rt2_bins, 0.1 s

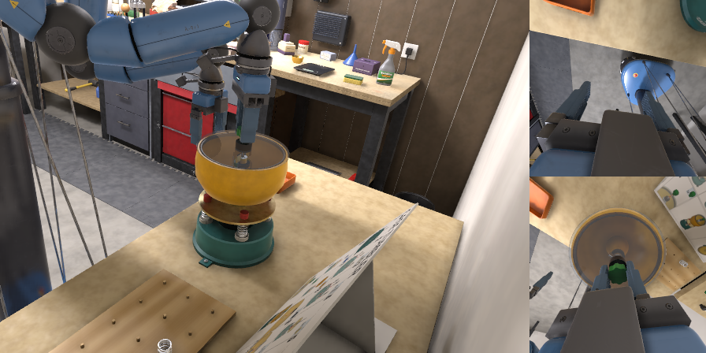R 518 175 272, 0 -1 -100, 74 -67 0, 32. L 291 357 142, 0 0 -100, 0 -100 0, 94. Camera 904 -464 572, -40 79 -47, 85 51 12

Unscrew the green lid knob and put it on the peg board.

0 128 128 128 128 128 172 255 128 128 128 128 128 128 0
